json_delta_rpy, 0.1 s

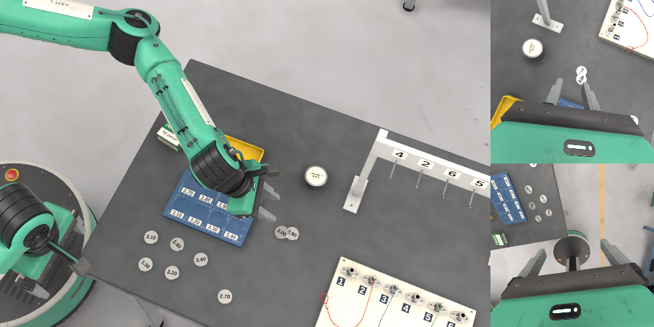R 568 -108 298, 0 0 -100, 0 -100 0, 110. L 834 201 79, 54 14 -83, 21 -98 -3, 39. Camera 959 -246 1272, -16 39 -90, 92 39 0

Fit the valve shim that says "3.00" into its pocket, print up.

{"left": {"position": {"x": 8.6, "y": -6.6, "z": -12.7}, "rotation": {"roll": 0.3, "pitch": -1.3, "yaw": 0.6}}}
